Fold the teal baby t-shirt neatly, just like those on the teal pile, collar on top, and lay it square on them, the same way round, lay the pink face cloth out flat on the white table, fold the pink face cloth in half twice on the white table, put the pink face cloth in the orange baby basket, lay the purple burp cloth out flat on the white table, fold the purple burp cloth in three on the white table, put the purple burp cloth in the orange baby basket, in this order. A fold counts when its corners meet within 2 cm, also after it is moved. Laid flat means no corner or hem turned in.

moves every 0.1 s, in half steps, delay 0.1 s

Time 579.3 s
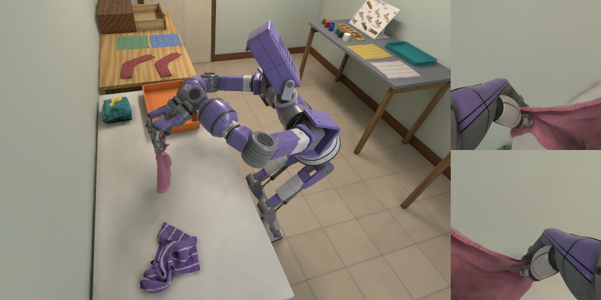C546 R438698464480587455403477499000t514543624i522553626m502551625r487547621e495687554 L454675424477592467585535539000t515457625i521445627m503450626r487453621e541652399

R482480512518494509500 L483508496507510507500
R483480511516494508500 L483506496505510508500
R481478511515494510500 L483508496505508508500
R481478511516494513500 L482508495505508508500
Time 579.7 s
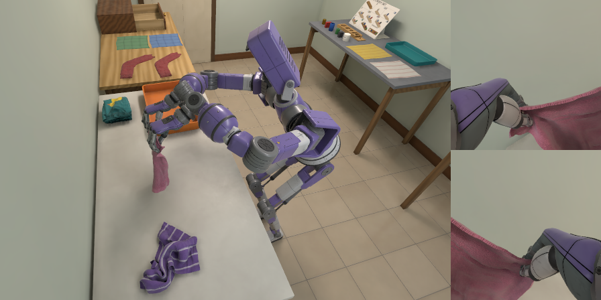C546 R434694467475590465405471492000t514543624i522553626m502551625r487547621e494683553 L450677423471592473586538535000t515457625i521445627m503450626r487453621e542655396

R482476510516494513500 L480508494505510508500e508510488
R483478508514496511500 L480506494505510508500e507508490
R481476507514496511500 L480508494505510508500e507510490
R481478507516496513500e499478497 L479508496505508508500
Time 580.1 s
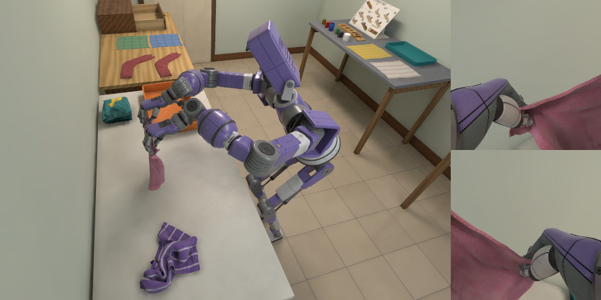C546 R430689469469591474408464485000t514543624i522553626m502551625r487547621e494679553 L446678422464591478586541531000t515457625i521445627m503450626r487453621e543658394

R481476507515496514500e499478497 L477510495505508508500
R480476506513498513500 L478508493506508509500
R482480505511498512500 L480508494505508508500
R484482502510498511500 L482506495503508507500
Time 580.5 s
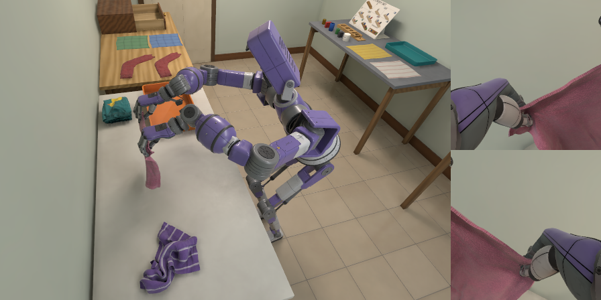C546 R425684470461590482412458479000t514543624i522553626m502551625r487547621e494675551 L441680421458589483585545527000t515457625i521445627m503450626r487453621e543660393

R488486504508498510500 L485504497502506504500
R492490502506500506500 L491504496502504504500
R496494502
hold
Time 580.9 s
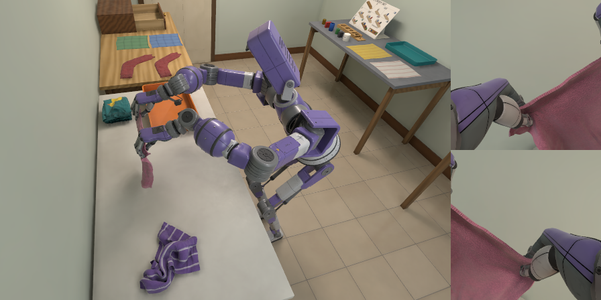C546 R423682471456589486415454476000t514543624i522553626m502551625r487547621e494674550 L438681421455588486585547525000t515457625i521445627m503450626r487453621e543662392

hold
hold
hold
hold
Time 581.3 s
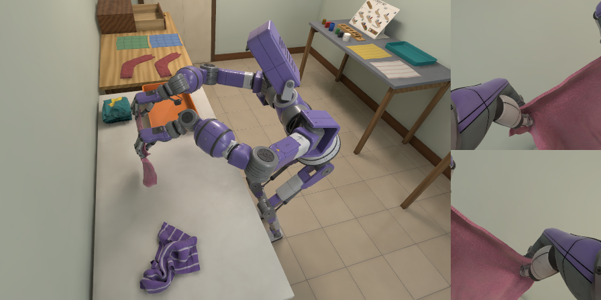C546 R423681471456589486415454476000t514543624i522553626m502551625r487547621e494674550 L438681421455588486585547525000t515457625i521445627m503450626r487453621e543663392

hold
hold
hold
hold
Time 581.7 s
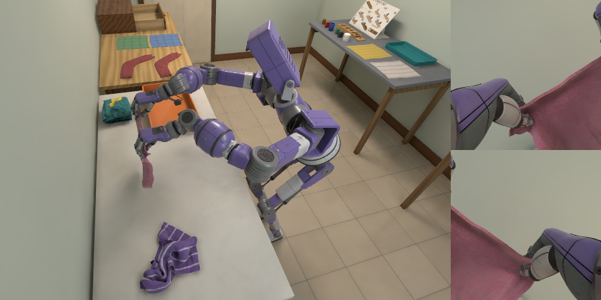C546 R423682471456589486415454476000t514543624i522553626m502551625r487547621e494674550 L438681421455588486585547525000t515457625i521445627m503450626r487453621e543663392

hold
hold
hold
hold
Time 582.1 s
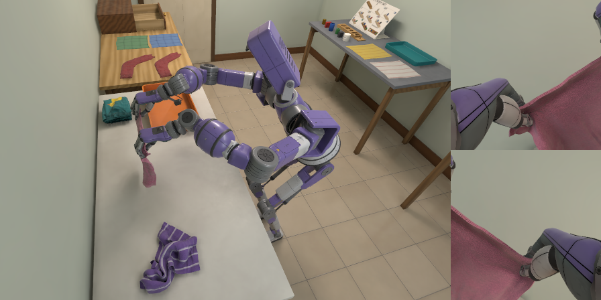C546 R423682471456589486415454476000t514543624i522553626m502551625r487547621e494674550 L438681421455588486585547525000t515457625i521445627m503450626r487453621e543663392

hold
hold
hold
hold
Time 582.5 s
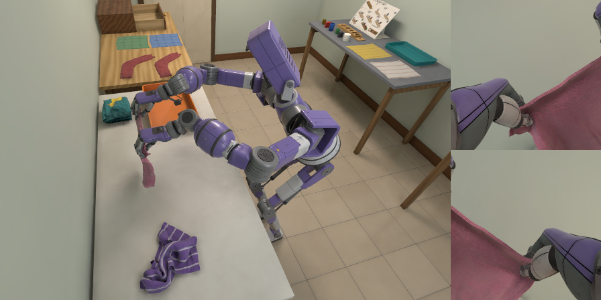C546 R423682471456589486415454476000t514543624i522553626m502551625r487547621e494674550 L438681421455588486585547525000t515457625i521445627m503450626r487453621e543663392

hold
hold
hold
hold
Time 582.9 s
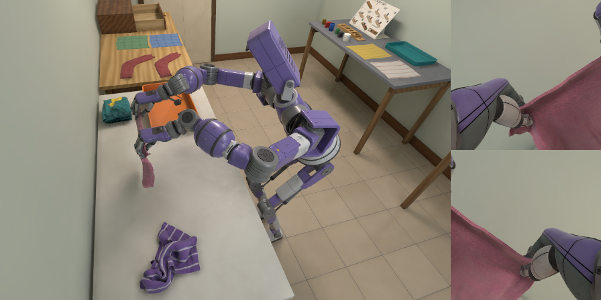C546 R423682471456589486415454476000t514543624i522553626m502551625r487547621e494674550 L438681421455588486585547525000t515457625i521445627m503450626r487453621e543663392

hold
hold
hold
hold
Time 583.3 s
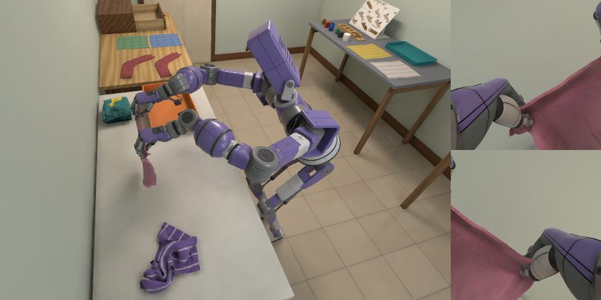C546 R423682471456589486415454476000t514543624i522553626m502551625r487547621e494674550 L438681421455588486585547525000t515457625i521445627m503450626r487453621e543663392

R496500499 L496500499
R491500496501498503500 L489500498
R484502495 L484502495
R480504494501500503500 L480502494501500503500
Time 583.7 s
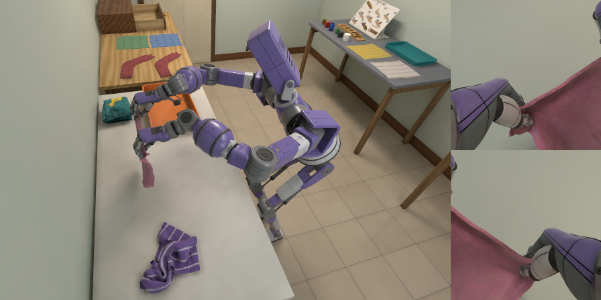C546 R422681471455588486415453475000t514543624i522553626m502551625r487547621e493674550 L437681421455588486585547525000t515457625i521445627m503450626r487453621e543663393

R477504492498500503500 L476504494
R477506492498500503500 L476506494499500504500
R475508491499500504500 L476508494
R477508492 L476510494
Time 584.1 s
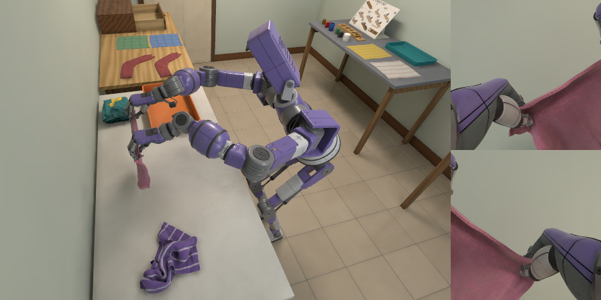C546 R417683469453587486416451476000t514543624i522553626m502551625r487547621e493675547 L432682419453587486584549525000t515457625i521445626m503450626r487453621e541664395

R477510492499500504500 L476510494498500503500
R477510492 L476510494
R478512493499500504500 L477512495499500504500
R480512494 L479514496
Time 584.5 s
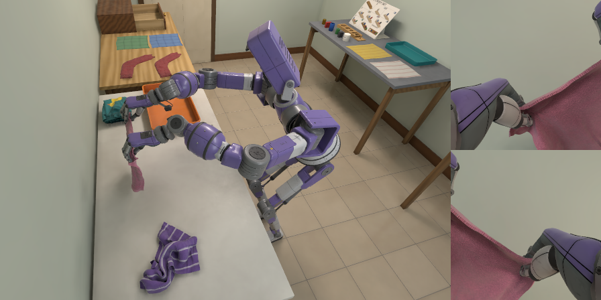C546 R412685467451586486417449476000t514543624i522553626m502551625r487547621e493676544 L426684418452586485583551524000t515457625i521445626m503450626r487453621e538666397

R481516492498500503500 L482514495499500504500
R483514494498498503500 L482512495
R482516495499500504500e500502493 L482516495498500503500
R482516495499500504500 L482518495498500503500
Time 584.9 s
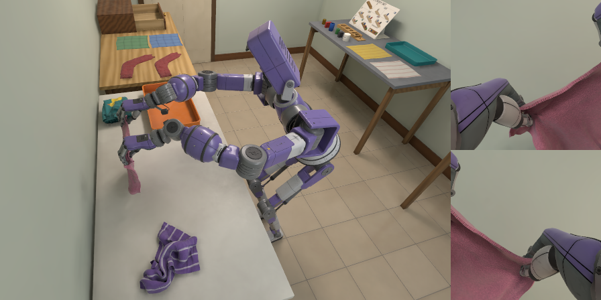C546 R408688466450585485419447476000t514543624i522553626m502551625r487547621e493678541 L422687417450585485582553524000t515457625i521445626m503450626r487453621e536668399

R483520494499500504500 L483522494499500504500
R483522494498500503500 L483522494e495506508
R486526496498500503500 L486526496499500504500
R489524498 L489524498
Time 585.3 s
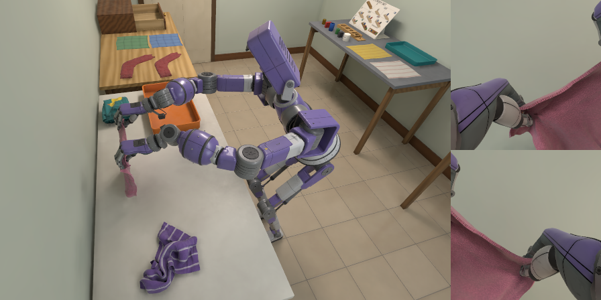C546 R404692464447583484420445476000t514543624i522553626m502551625r487547621e493679539 L418692415448584485580555524000t515457625i521445626m503450626r487453621e534671402

R496524499 L496526499
R503522499 L503520499
R512524503 L512522503
R517522506 L518522505
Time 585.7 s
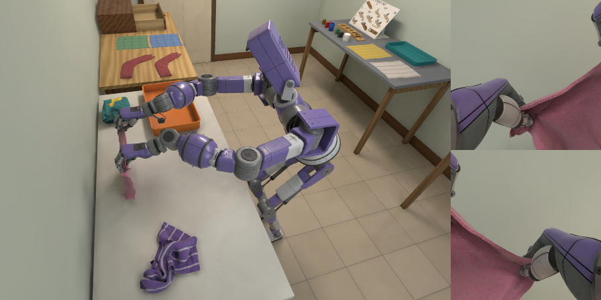C546 R404697464447583484420444476000t514543624i522553626m502551625r487547621e493682538 L418697415447583484580556524000t515457625i521445626m503450626r487453621e534673402

R521520509 L522520507
R522516507 L522514507
R522512507 L523514505
R523512505 L523512508
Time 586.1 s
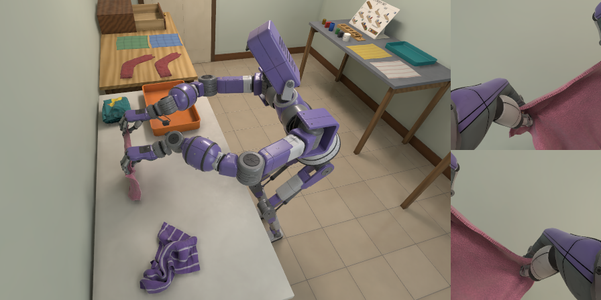C546 R408701466446583484420444477000t514543624i522553626m502551625r487547621e493685543 L422701417446583484580556524000t515457625i521445626m503450626r487453621e536676399

R523510508 L524510506
R523508508 L523508508
R524506506 L523506505
R520506506 L520504506
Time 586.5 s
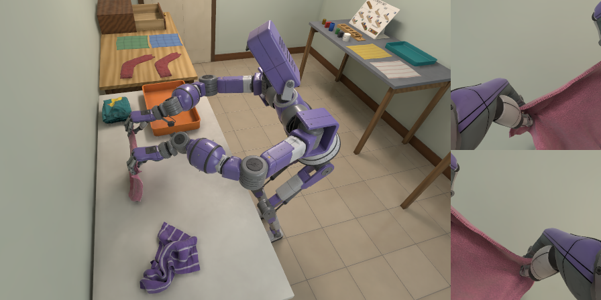C546 R413703467447583484420444477000t514543624i522553626m502551625r487547621e494687547 L427702418446583484579556524000t515457625i521445626m503450626r487453621e539677395

R516502505e500498514 L517502504e510494492
R511500505e499492509 L512502503
Re499496504
hold
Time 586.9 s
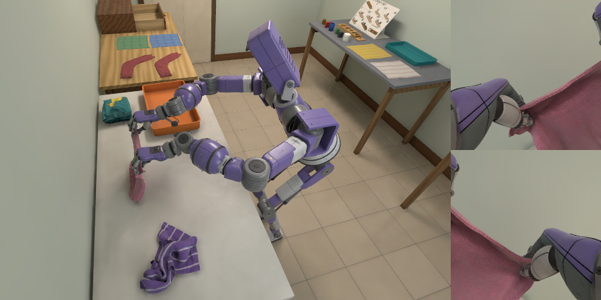C546 R416703468447583484420444477000t514543624i522553626m502551625r487547621e494687550 L431703419446583484580556524000t515457625i521445626m503450626r487453621e541677393

L500500500
hold
R501500498
hold
hold
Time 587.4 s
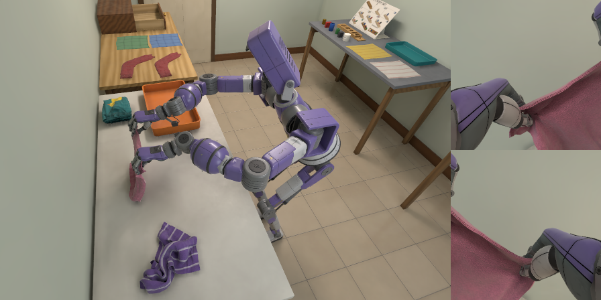C546 R416703468447583484420444476000t514543624i522553626m502551625r487547621e494687550 L431703419447583484580556524000t515457625i521445626m503450626r487453621e541677393

hold
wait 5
B497500500
B486500499
B470500498
